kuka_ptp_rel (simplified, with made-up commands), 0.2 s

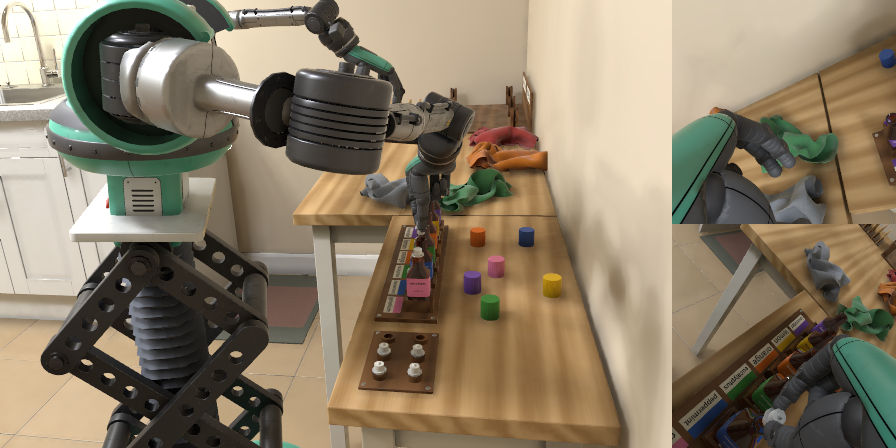R joints 88 48 -97 109 104 -48 -38, 413 -41 132, -1 1 -100, 0 100 1, 2, tips 15 35 124, 16 59 126, 7 45 65, -10 42 58, -22 41 53. L joints 77 100 -68 135 72 -61 42, 407 330 252, -1 -1 -100, -100 0 1, 43, tips 15 -18 125, 24 -76 126, 7 -76 125, -10 -40 66, -21 -39 60. Torso joints 264. Camera 199 -1050 524, 7 93 -35, 99 -10 -7

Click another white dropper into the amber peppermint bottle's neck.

R: PTP_REL {A1 -0.03, A2 -0.09, A3 0.07, A4 -0.12, A5 0.01, A6 -0.07, A7 0.00}
R: GRIP(0.0)
L: PTP_REL {A1 0.00, A2 -0.06, A3 0.00, A4 -0.13, A5 0.04, A6 0.00, A7 -0.08}
L: GRIP(43.1)
